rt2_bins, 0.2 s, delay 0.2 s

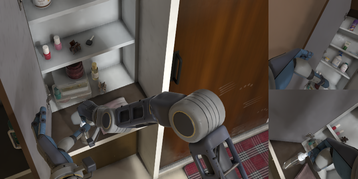R 767 170 150, 21 12 -97, 85 46 24, 0, tips 17 37 68, 15 39 104, 5 36 63, -8 34 55. L 511 232 583, 84 -52 -13, -54 -83 -14, 81, tips 13 10 103, 18 -89 104, 3 -89 105, -11 -90 102. Camera -8 227 1404, 55 -16 -82, -27 -96 1

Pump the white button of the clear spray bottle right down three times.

0 127 128 119 128 128 128 255 128 128 128 128 128 128 128 128 128 128 128 128 128 128 128 128 128 128 0 128 128 128 128 128 128 128 128 128 128 128 128
